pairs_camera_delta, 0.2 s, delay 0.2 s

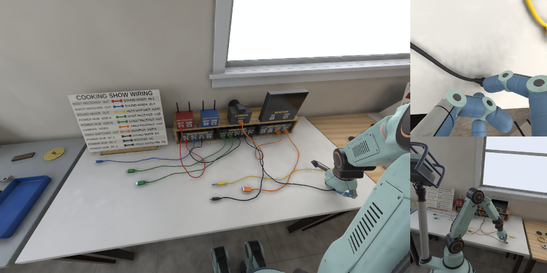R 557 228 593, 39 63 67, 92 -32 -24, 22, tips 0 28 102, 13 8 133, -13 8 133. Base. Head -8 45. Camera 596, 0 -71 -71

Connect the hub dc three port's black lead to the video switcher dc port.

position x=-6 y=+5 z=+6 rotation rx=+0.0 ry=+2.3 rz=+2.3 grip=-1 thumb thumb_x=+0 thumb_y=+0 thumb_z=-3 index index_x=+0 index_y=+0 index_z=+0 middle middle_x=-1 middle_y=+1 middle_z=+0 | head pan=+0.0 tilt=+0.1
